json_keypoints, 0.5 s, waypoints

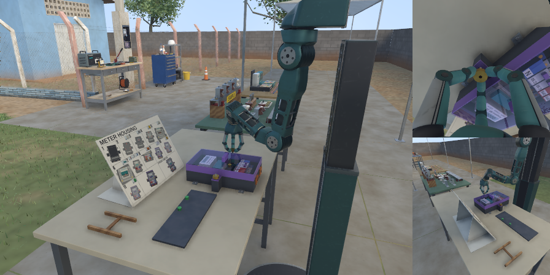R 360 -200 94, 0 -1 -100, -27 96 -1, 20, tips 0 -19 152, 15 9 151, -15 9 151. Base. Camera 7 1110 646, 34 -88 -34, -93 -36 0
{"arm": {"points": [360.0, -198.8, 213.9, 365.5, -218.8, 94.1, 354.6, -180.2, 93.8], "thumb": [0.0, -19.5, 151.5], "index": [15.3, 8.9, 151.2], "middle": [-15.5, 8.9, 151.1]}, "base": [0.0, 0.0, 0.000]}

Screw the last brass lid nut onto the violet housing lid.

{"arm": {"points": [360.1, -198.9, 201.3, 363.7, -211.8, 81.4, 356.7, -187.3, 81.2], "thumb": [0.0, 0.3, 140.8], "index": [-5.6, -8.1, 136.2], "middle": [4.5, -7.1, 137.1]}}
